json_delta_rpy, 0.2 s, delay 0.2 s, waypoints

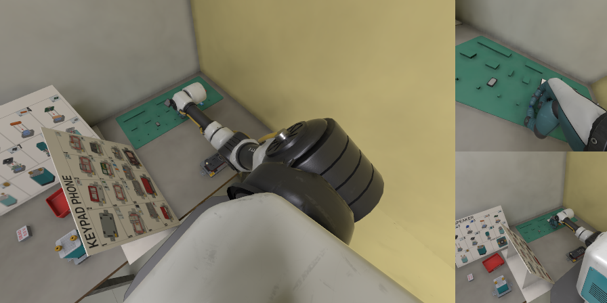R 593 -355 11, 7 21 -98, 97 -26 1, 0, tips 17 35 106, 19 55 109, 6 44 68, -10 41 60, -21 40 55. Base. Head -50 60. Camera 35 -55 684, 32 -38 -87, -76 -64 0

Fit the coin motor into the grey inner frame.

{"arm": {"position": {"x": 0.5, "y": -0.6, "z": -9.5}, "thumb": {"thumb_x": 0.2, "thumb_y": 3.1, "thumb_z": -1.9}, "index": {"index_x": 0.2, "index_y": -3.6, "index_z": -2.4}, "middle": {"middle_x": 0.0, "middle_y": 0.1, "middle_z": 0.1}, "ring": {"ring_x": -0.2, "ring_y": -0.1, "ring_z": 0.4}, "little": {"little_x": 0.9, "little_y": -0.3, "little_z": 0.5}}, "head": {"pan": 0.0, "tilt": -0.1}}
